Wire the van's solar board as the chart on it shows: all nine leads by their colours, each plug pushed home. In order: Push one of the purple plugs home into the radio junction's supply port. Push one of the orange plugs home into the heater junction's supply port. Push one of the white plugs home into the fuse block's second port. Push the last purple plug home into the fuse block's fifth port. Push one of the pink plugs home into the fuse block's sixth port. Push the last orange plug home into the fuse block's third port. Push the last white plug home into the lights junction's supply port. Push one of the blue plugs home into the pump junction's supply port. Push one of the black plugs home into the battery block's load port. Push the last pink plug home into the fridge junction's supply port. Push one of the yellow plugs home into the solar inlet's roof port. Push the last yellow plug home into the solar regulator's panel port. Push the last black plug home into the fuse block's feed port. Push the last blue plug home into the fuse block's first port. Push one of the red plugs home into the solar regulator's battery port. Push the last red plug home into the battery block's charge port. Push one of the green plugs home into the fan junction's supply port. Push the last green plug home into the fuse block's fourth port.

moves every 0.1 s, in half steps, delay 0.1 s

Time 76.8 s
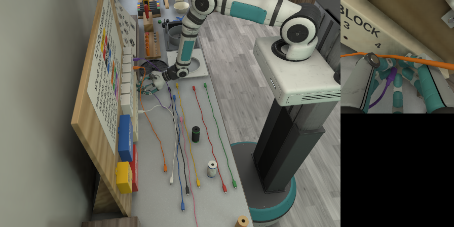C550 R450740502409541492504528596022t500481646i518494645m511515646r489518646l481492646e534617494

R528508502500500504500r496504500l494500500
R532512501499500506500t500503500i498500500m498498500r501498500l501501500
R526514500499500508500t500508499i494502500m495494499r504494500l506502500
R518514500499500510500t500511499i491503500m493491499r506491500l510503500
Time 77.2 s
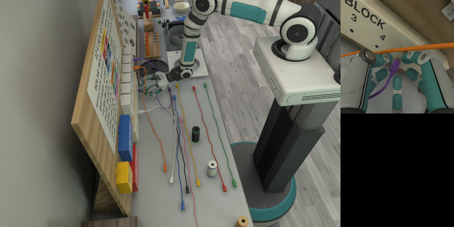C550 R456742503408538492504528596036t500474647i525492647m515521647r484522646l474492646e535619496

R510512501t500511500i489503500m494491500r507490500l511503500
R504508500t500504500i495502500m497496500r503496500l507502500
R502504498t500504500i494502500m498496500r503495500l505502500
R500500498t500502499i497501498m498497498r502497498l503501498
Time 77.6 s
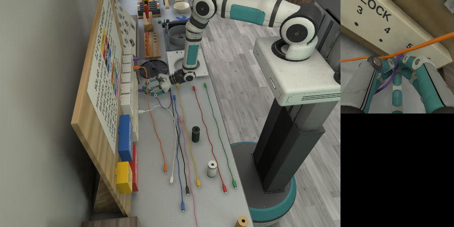C550 R458745503406534492503529596013t500486647i515495647m508512647r491513647l485495647e535624497

R498496500t500505498i493502496m496494496r505494496l506502496
R496494500t500499500i499500500m499500500r501499500l501500500
R492494499t500502499i496501499m498497499r503497499l504501499
R486494501t500505497i491503496m495493496r505493496l508503496
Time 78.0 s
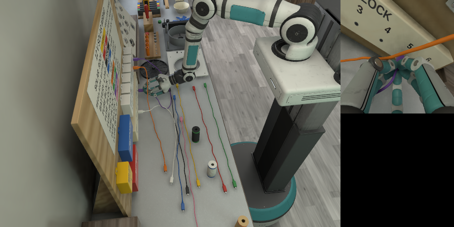C550 R457745503406534492503529596007t500488646i512496646m507509645r493509645l488496645e535624497

R482496498t500508496i488504493m493490493r507490493l511504493
R478496498t500504498i493503496m496494496r505495496l507502496
R476498498t500505498i493503496r505494496l507503496
R476498498t500505497i491503495m496493495r506493495l509503495
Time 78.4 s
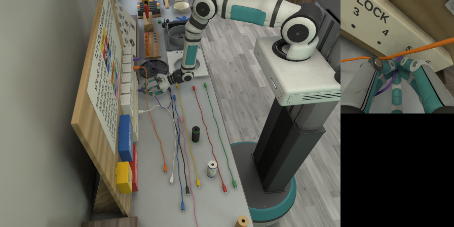C550 R455744503406534492503529596006t500489645i510497646m505509645r493508646l489496645e535624496

Rt500506497i490503494m495491495r507492494l510503495
R482500499
R488500499
R494500498l510503494
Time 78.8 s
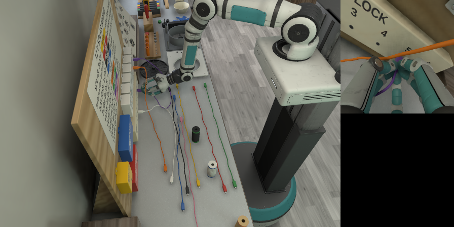C550 R454744503406534492503529596005t500490645i510497645m505509645r493509646l489496645e535624496

R496500498t500499499i497501497m499497497r503498497l503501497
R498500498t500486502i510497500m507508500r495508500l491497500
R500500498t500479502i518494501m512515501r490516501l483495501
R504496498t500479503i519494502m513516502r490515502l481494502
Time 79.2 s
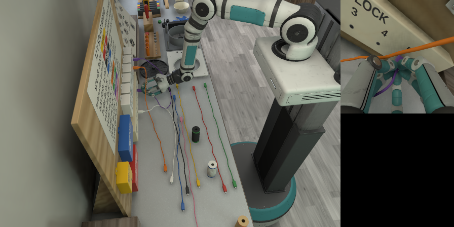C550 R454744503406534492503529596013t500484645i514496644m508512644r491511645l486495645e534624496

R512486499500500496500t500489501l487496502
R518474502501500492500i506498501m504505501
R524462502501500492500
R524454502501500492500r499501500
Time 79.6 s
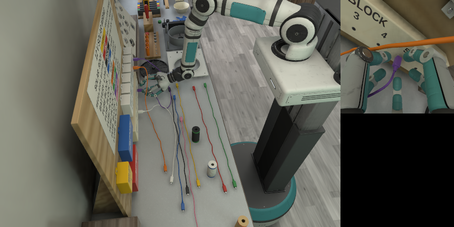C550 R457741503408538492504528596045t500469646i529491647m518525646r483524647l471490647e535619496

R516470501
R506490499
R500498498
hold
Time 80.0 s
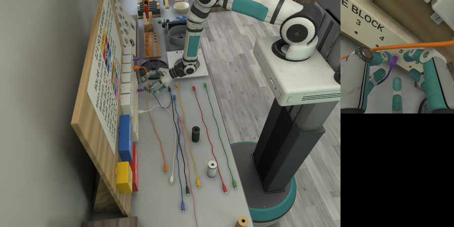C550 R459736503409540492505528596046t500469646i530491647m519525647r482525647l470490647e536611497

hold
hold
R532484503500508498500
R564470505500518498500
R576462506500528498500
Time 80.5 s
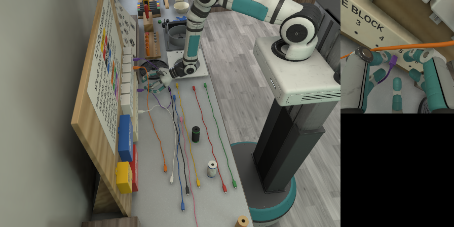C550 R462735503409541495507528596046t500469646i530490647m519525647r482525647l470490647e537609497

R576464504500534496500
R568470498500534496500
R561478495500536496500
R551484492498536496500
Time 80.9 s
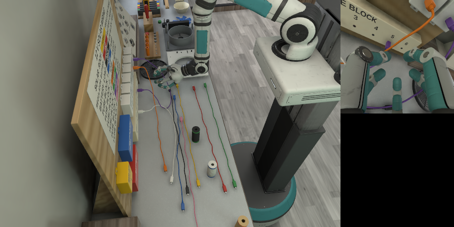C550 R478727505411543515529528591046t500469646i530490647m519525647r482525647l470490647e538599493

R543486488498536496500
R538490483498536496500
R534492477498536496500
R529496468498536496500
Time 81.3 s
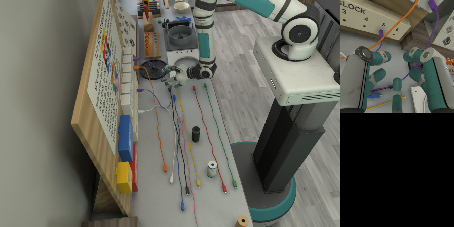C550 R488725503420547537554528580046t500469646i530490647m519525647r482525647l470490647e534594481

R525502460499536494500
R522506450497538494500
R517508439496538496500
R512512433496536496500
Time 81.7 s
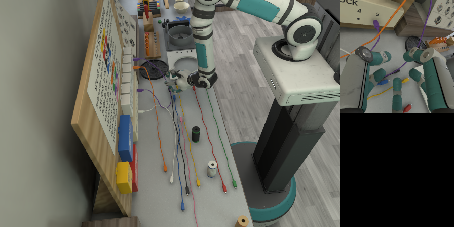C550 R494725495435551556574527562046t500469646i530490647m519525647r482525647l470490647e531592460

R510516431496536496500
R506516430496536498500
R504516432494536498500
R503518436494536498500
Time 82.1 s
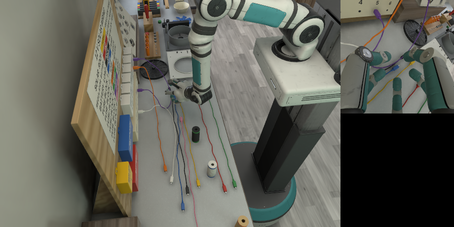C550 R496728481453554570588526539046t500469646i530490647m519525647r482525647l470490647e531593438

R503520440494536498500
R501520444494536498500
R502522450496536498500
R502528454496536498500
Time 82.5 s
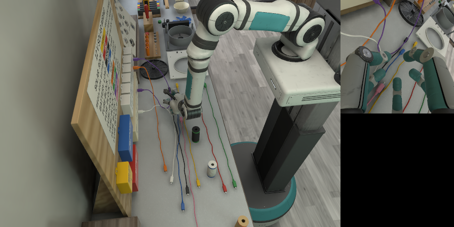C550 R497733467475557578596526512046t500469646i530490647m519525647r482525647l470490647e533597425

R502532458496534500500
R499536466496532500500
R498542476494530499500
R499544488494524499500
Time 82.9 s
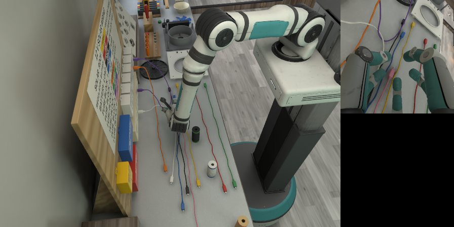C550 R498740457496559580596525486046t500469646i530490647m519525647r482525647l470490647e532607420

R498540498496516500500
R500522502498510500500
R502506502
hold
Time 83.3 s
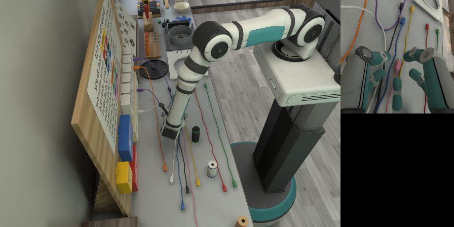C550 R497749455508561579593524472046t500469646i530490647m519525647r482525647l470490647e530616421

hold
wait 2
R502498504
R501498506
hold
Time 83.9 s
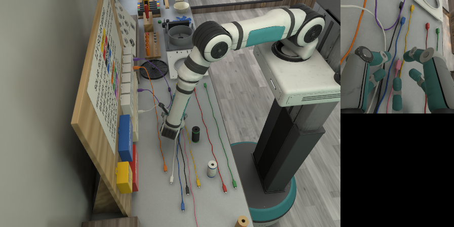C550 R497749455508562578593524472046t500469646i530490647m519525647r482525647l470490647e530616421

hold
hold
R517510517
R533524533
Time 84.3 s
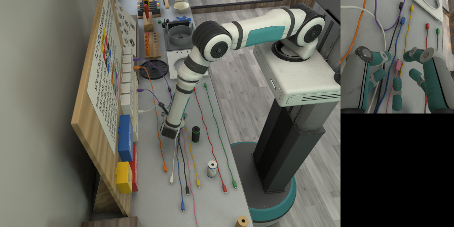C550 R498749456507562578593524472046t500469646i530490647m519525647r482525647l470490647e530616421

R537534539
R531538535500498502500
R520536522
R509530511500500500500t500501500i498501500m499499500r502498500l502501500
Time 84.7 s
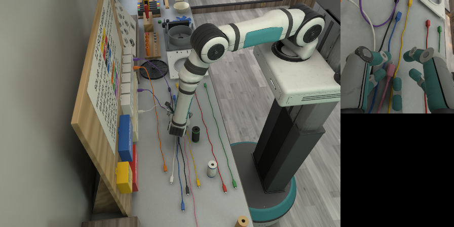C550 R505757463507561579593525473046t500469646i530490647m519525647r482525647l470490647e529620424

R503516506t500505500i495502500m497496500r503495500l505502500
R502506504r503495500l504502500
R504504504t500505500i495501500m497496500r503495500l503503500
R504504502t500505500i495501500m497496500r503495500l504503500
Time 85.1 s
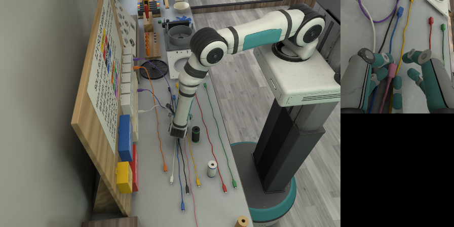C550 R505760464507562578593525473037t500473646i526492647m516522647r485521647l477491646e528624424

Rt500505500i495501500m497496500r503495500
R502502504t500505500i495502500m497496500r501497500l503503501
R502502504t500505500i495502500m497496500r499500500l497501501
R504502502t500505500i495502500m497496500r499500499
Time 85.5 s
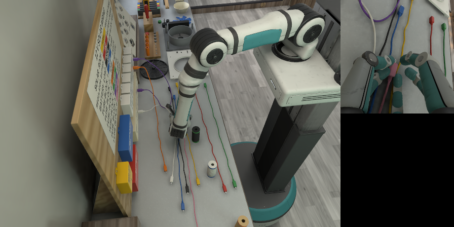C550 R505761464507562578593525473027t500479647i520493647m513518647r488518647l481492647e528625424

Rt500505500i494502500m497496500l496501500
R502498502t500499500i500500499m499499500r500497500l501503501
R502494502t500498500l501504501
R502486502r501496500l501505501
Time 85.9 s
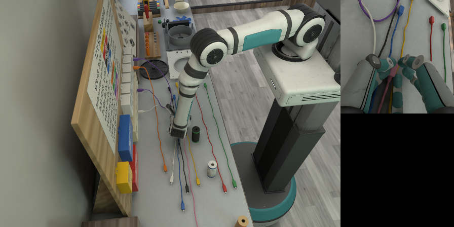C550 R505761464507562578593525473022t500483647i516495646m511514647r488518647l481491647e528625424

R502476502r501496499l502505500
R502464502r501495499l502505499
R502452502
R502442502r501494498l503505498
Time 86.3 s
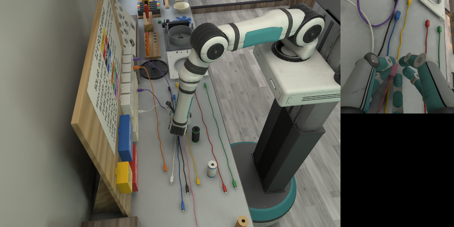C550 R505755464507561579593524473023t500481647i518494646m511515647r489518648l481492648e529620425

R502436502
R502436502r500493498l503506498
R502460502r500493497
Rl503506498
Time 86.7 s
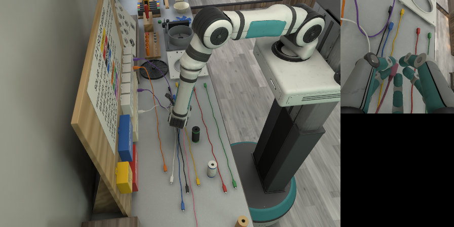C550 R505742464507562578593525473022t500481647i518494646m511515647r489518648l481493648e530607425

Rr500492497l503506497
Rr499492497l503507497
R502498502
Rl503507497
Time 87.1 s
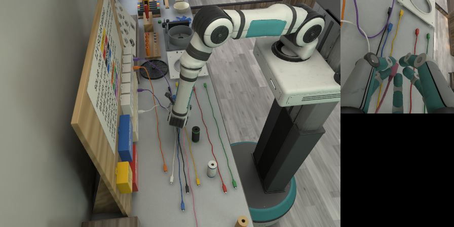C550 R505742464507561579593524473022t500481647i518494646m511515647r490517647l482493647e530606425

Rr499491497
R502496504500498500500l503508497
R503478512500490500500
R502458522500480500500r498491496
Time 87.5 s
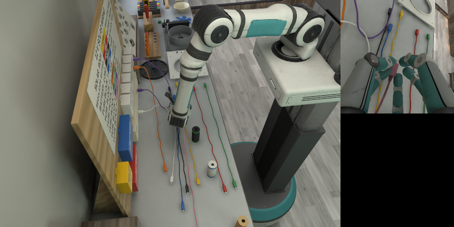C550 R505741465506561579594524475022t500481647i518494646m511515647r490517647l482493647e531606425

R501454534500472502500r498490496
R500460546500466500500l503509497
R499468554500464500500
R497474558500466500500r498490497
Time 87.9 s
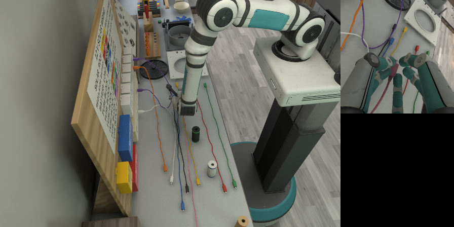C550 R504732473488561578597524496022t500481647i518494646m511515647r489517646l481493647e533595429

R497480560500466500500l504510497
R495484562500466500500r498489497
R495488564500466500500
R493490564500464502500
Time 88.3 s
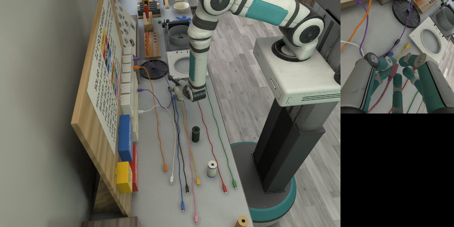C550 R502728486468562572595524521022t500481647i518494646m511515647r489517647l481493647e533588440

R491492563500464502500r499488496l505511497
R489492563500466500500
R485494563500466502500l505511496
R483498561500464502500
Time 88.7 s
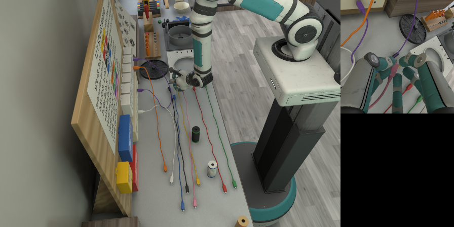C550 R499726499450562561586524545022t500481647i518494646m511515647r489517647l481493647e533586458

R481502555500464500500r499488495l505512496
R478506550500464500500r499487495l505512496
R472510544500464502500
R469512540500464502500l506512495
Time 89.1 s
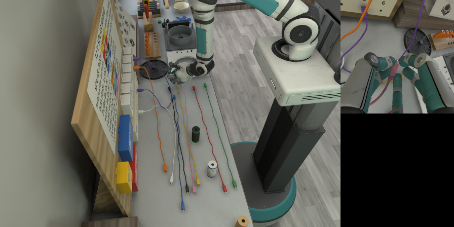C550 R494727511436562546570524567022t500481647i518494646m511515647r489517647l481493647e537587479

R465514533500464500500r499487495l506513495
R462516527500464500500
R456518520500464500500r499486495
R451520514498466500500
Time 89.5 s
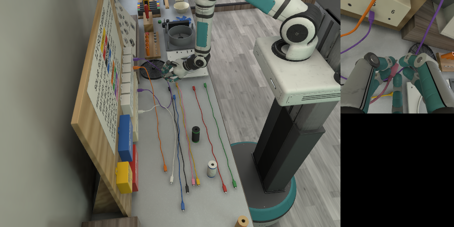C550 R485731517426562527550524583022t500481647i518494646m511515647r489517647l481493647e541591493

R443522509498466502500
R437522505500464500500r499486494l506514494
R436520501500466500500
R436518497500472500500
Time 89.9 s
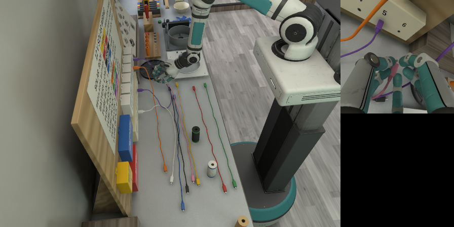C550 R471736518422562506527524593022t500481647i518494646m511515647r489516647l482493647e542598500

R444514495500478500500r499485494
R456508494500482500500
R478504496500490500500l506515495
hold
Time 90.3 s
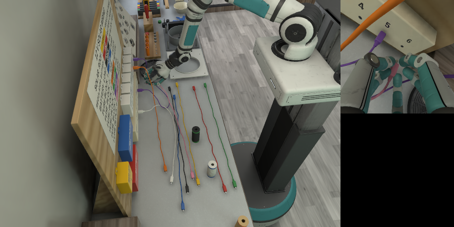C550 R460740517422562494512524596022t500481647i518494646m511515647r489516647l482493647e540605501

hold
Rl506515494
Rr499484494
Rl506516494
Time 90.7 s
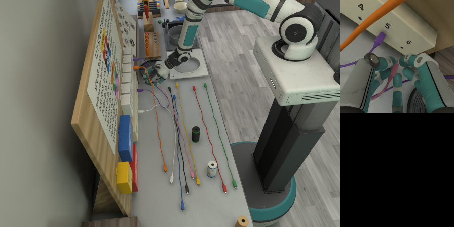C550 R460740517422562494511524596022t500481647i518494646m511515647r489516647l482493647e540606501

R500498496l506516494
R501498494
Rr499483493
hold
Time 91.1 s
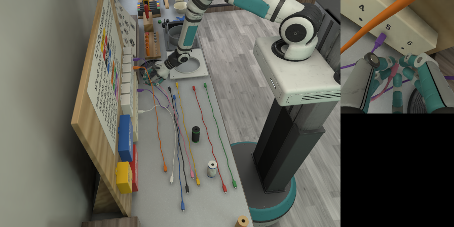C550 R460740516422562494511524596022t500481647i518494646m511515647r489517647l482493647e540606501

hold
R490498499
R478500500l506517494
R474500498r499482493l507517493
R476498498
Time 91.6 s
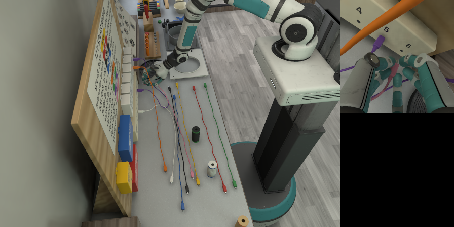C550 R457740517422562494511524596022t500481647i518494646m511515647r489517647l482493647e539607500

R480496498500500502500
R486498497r499482492
R488498497
R492498499
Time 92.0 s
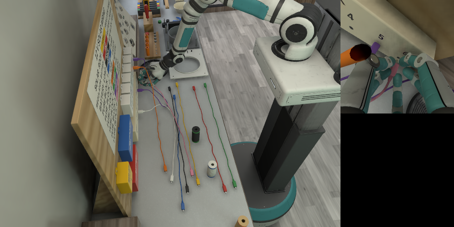C550 R452740516421561493511525596022t500481647i518494646m511515647r489516647l482493647e538609498

R494498499r499481492l507518493
R494496498
R494496496500498504500
R494496498499498508500
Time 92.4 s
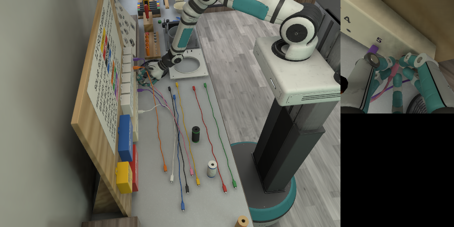C550 R451740516421562494511525596022t500481647i518494646m511515647r489516647l482493647e537609498

R496498498499500516500
R494498498498500526500
R496498498498500530500
R496496498498500530500l507518492
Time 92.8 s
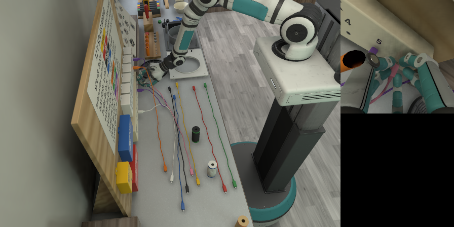C550 R450740516415553493508527596022t500481647i518494646m511515647r489517647l481494647e538613499

Rr499480492l508518492
R492496499501500508500
R492494499r499479491
hold
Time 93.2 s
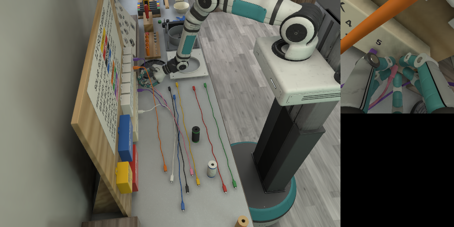C550 R451740516410542493505528596022t500481647i518494646m511515647r489517647l481494647e538619501

Rl509518492
hold
R494494499t500503500i498501501m498497500r500492498l503506498
R496496500t500501500i499500500m498498499r501496499l503502499
Rt500500499r501495498l503502498
R498496498t500496500i503499500m502503500r499499499l500501499
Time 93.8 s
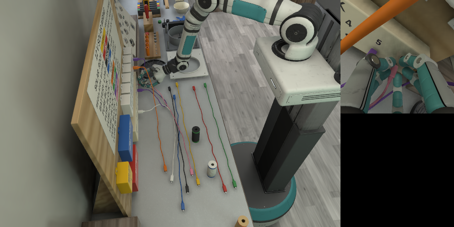C550 R451740516409542493505528596020t500483647i517495647m510514647r489517647l480493647e538619501

R502496498t500492500i507498500m506507500r496503499l495500499
R510500501500500504500t500492500i508497500m507508500r495504500l494499500
R520504502t500494500r495504500l494499500
R526510500499500506500l495500500
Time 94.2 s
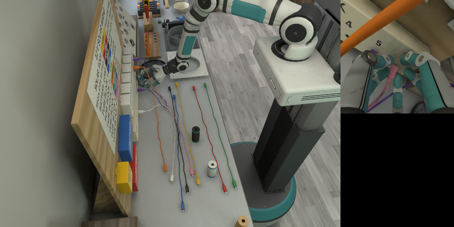C550 R451740516409540492505528596031t500476646i522493646m513518646r487520646l477492646e538619501

R526512500499500508500t500504500i496501500m497497500r502497500l503501500
R522514500499500508500t500508500i492503500m495493500r505493500l508503500
R514512499499500508500t500511500i489504500m493491500r507490500l511503500
R508512499t500511500i490504500m494491500r507491500l511504500
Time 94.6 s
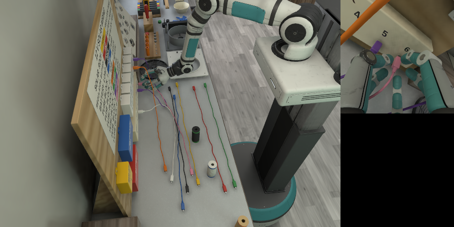C550 R456743516407536492503529596030t500477646i522493646m514518646r486519647l477492647e539623504

R504506498t500502499i497501498m498497498r503497498l503501498
R502502498t500505497i492503496m495493496r505493495l508503496
R500500498t500502500i498501500m499499500r501498500l502501500
R498496500m499499502
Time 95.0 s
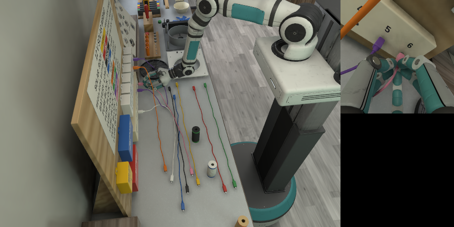C550 R457745516406534492503529596012t500485645i513496645m508511645r492511645l486496645e540626504

R494494499i500500502r500500502l501500502
R488494499t500502499i496501498m498497498r502497498l504501498
R486494499t500506497i491503495m494492495r506492495l509503495
R482496498t500501500i499500500m500499500r501499500l501500500
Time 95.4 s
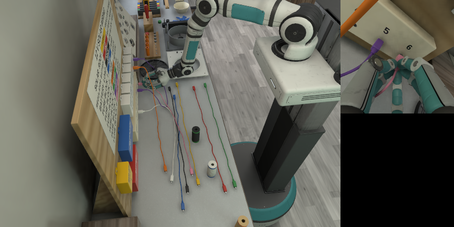C550 R455744516406534492503529596009t500487646i512496646m507510647r492510647l487496647e539626503

R478496498t500501500i498500499m499498499r502498499l502501499
R476496500t500504498i494501497m496494497r504494496l507502497
R478498498i493502496m496493496r505493495l508502496
R482498499
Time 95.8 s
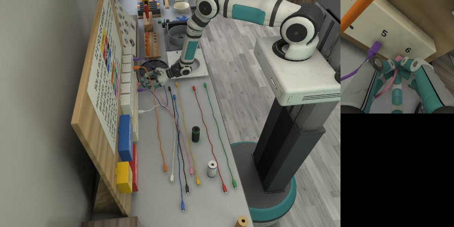C550 R453744516406534492503529596008t500488646i511497646m506510646r493510646l488496646e539626503

R486498499
R492500499
R496500500t500502499i495501498m497495497r504496497l505501497
R498500500t500494500i504498499m503502499r498503499l497499499
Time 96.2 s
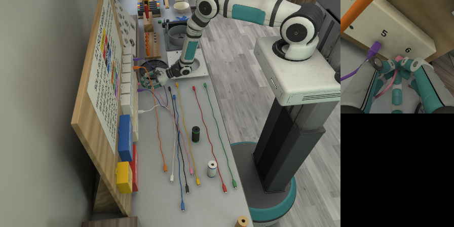C550 R453744516406534492503529596007t500488646i511497646m506510646r493509646l489496646e539626503

R500500498t500485501i514495501m509511501r492512501l486495501
R502500498t500485501i518494501m511515501r489515501l483494501
R508492499500498498500t500486501i516494501m511514501l485495501
R516482501501498494500m506508500
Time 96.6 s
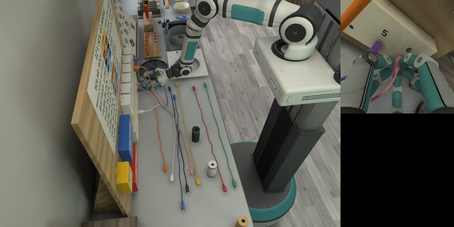C550 R453745516406534492503529596029t500476646i521494646m513518646r487518646l479493646e539627503

R520470502501500492500i504499500r498503500
R524456500501500492500t500499500
R520456500501500494500
R510476501500500496500
